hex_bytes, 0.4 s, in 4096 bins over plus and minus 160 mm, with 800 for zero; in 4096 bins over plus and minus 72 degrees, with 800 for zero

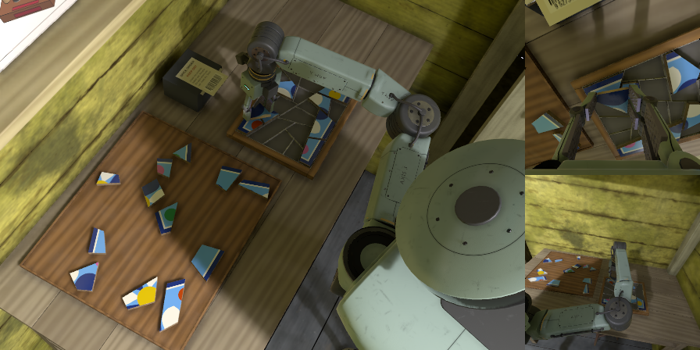R 89 1195 853, 0 100 0, 78 0 63, 50. Base. Camera 1267, 8 87 48, 100 -9 0

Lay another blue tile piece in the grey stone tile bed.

799D478217FE7FA6349FD800800800
